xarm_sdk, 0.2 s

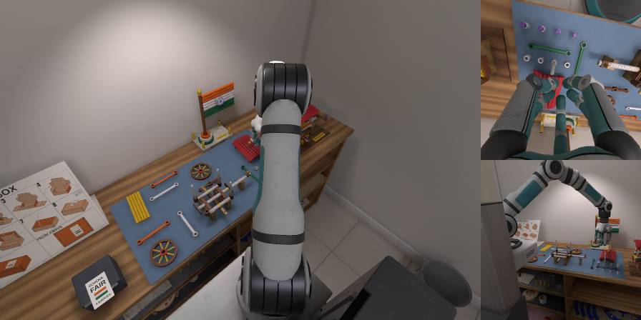R 507 -419 183, 0 1 -100, 69 72 1, 20, tips 0 -18 147, 17 -6 146, 11 15 146, -11 15 146, -17 -6 146. Base. Camera 3 133 888, 51 -43 -74, -65 -76 0
arm.set_servo_cartesian([507.1, -419.0, 183.4, 179.5, -0.4, 136.0])
arm.set_gripper_position(110)
arm.move_thumb(0.0, -18.4, 146.8)
arm.move_index(17.2, -5.6, 146.3)
arm.move_middle(10.6, 14.9, 146.4)
arm.move_ring(-10.6, 14.5, 146.4)
arm.move_little(-17.3, -5.8, 146.4)
base.move(0.0, 0.0, 0.0)

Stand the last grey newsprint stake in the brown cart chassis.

arm.set_servo_cartesian([507.3, -438.1, 162.2, 180.1, 0.0, 135.4])
arm.set_gripper_position(111)
arm.move_thumb(0.0, -18.6, 146.4)
arm.move_index(18.1, -6.0, 146.3)
arm.move_middle(11.1, 15.3, 146.9)
arm.move_ring(-10.6, 14.9, 146.5)
arm.move_little(-17.1, -5.8, 146.3)
